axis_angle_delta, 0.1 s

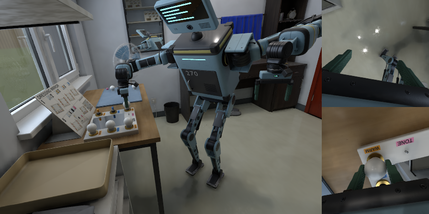R 516 -305 74, 1 0 -100, 59 81 0, 48. L 237 460 172, -1 1 -100, 41 -91 -1, 110. Base. Camera 1096 606 474, -65 -66 -39, -68 73 -9

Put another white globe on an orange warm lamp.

right position: -0.1 0.0 -0.3; rotation: 0.00 0.00 -1.00 24.0; gripper: 4.2
left position: 0.0 0.0 0.0
base: 0.0 0.0 0.0
